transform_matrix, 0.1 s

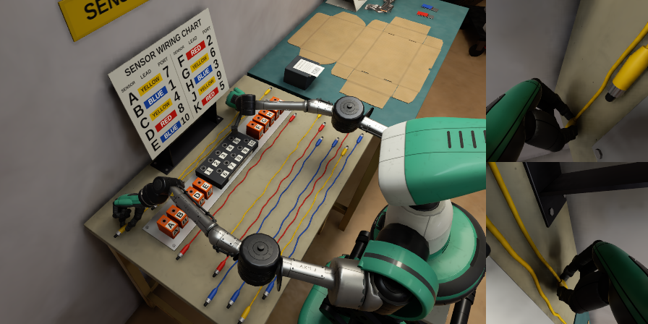R 795 -255 865, 1 -68 -73, 100 0 1, 0, tips 14 36 124, 18 58 126, 6 44 63, -10 41 57, -22 41 52. L 791 395 865, 0 63 -78, -100 -1 0, 2, tips 14 -34 124, 17 -58 126, 7 -44 64, -9 -41 58, -22 -41 52. Base. Camera 224 624 1805, 34 -53 -78, -83 -55 2
right matrix: 0.011 1.000 0.010 0.795 0.731 -0.001 -0.682 -0.255 -0.682 0.015 -0.731 0.865; gripper: 0.000; thumb: 0.014 0.036 0.124; index: 0.018 0.058 0.126; middle: 0.006 0.044 0.063; ring: -0.010 0.041 0.057; little: -0.022 0.041 0.052
left matrix: 0.012 -1.000 -0.003 0.791 -0.780 -0.011 0.625 0.395 -0.625 -0.005 -0.780 0.865; gripper: 0.002; thumb: 0.014 -0.034 0.124; index: 0.017 -0.058 0.126; middle: 0.007 -0.044 0.064; ring: -0.009 -0.041 0.058; little: -0.022 -0.041 0.052
base: 0.000 0.000 0.000

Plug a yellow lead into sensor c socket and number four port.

right matrix: 0.006 1.000 0.006 0.796 0.732 0.000 -0.681 -0.254 -0.681 0.008 -0.732 0.862; thumb: 0.019 0.056 0.116; index: 0.020 0.036 0.116; middle: 0.006 0.045 0.063; ring: -0.011 0.042 0.056; little: -0.021 0.041 0.052
left matrix: 0.009 -1.000 -0.006 0.793 -0.781 -0.011 0.624 0.395 -0.624 -0.001 -0.781 0.865; gripper: 0.003; thumb: 0.013 -0.032 0.123; index: 0.016 -0.059 0.125; middle: 0.007 -0.044 0.066; ring: -0.009 -0.040 0.058; little: -0.022 -0.040 0.053
